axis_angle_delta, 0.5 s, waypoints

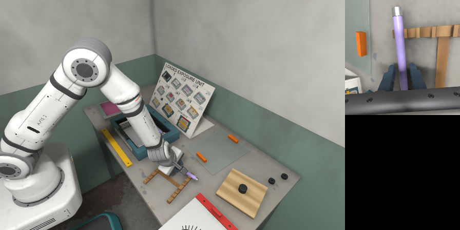R 569 -135 25, 46 15 -87, -83 -28 -48, 29. Base. Camera 273 -589 735, 40 68 -61, 86 -52 -1

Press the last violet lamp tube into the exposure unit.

position: 0.0 0.0 0.0; rotation: -0.32 0.18 -0.93 0.6; gripper: 0.0
base: 0.0 0.0 0.0
